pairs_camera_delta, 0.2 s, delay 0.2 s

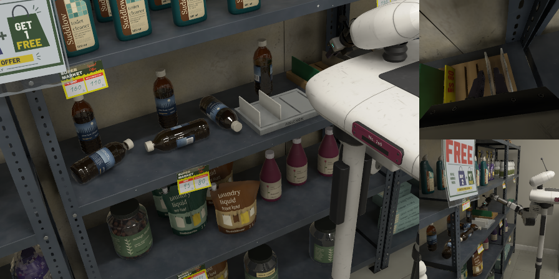R 496 -347 1952, -24 29 93, 90 -31 32, 21. Base. Camera 1881, -10 -84 -54

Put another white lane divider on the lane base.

position x=+2 y=+11 z=+7 grip=-21 | base forward=+0 left=+0 turn_left=+0.0
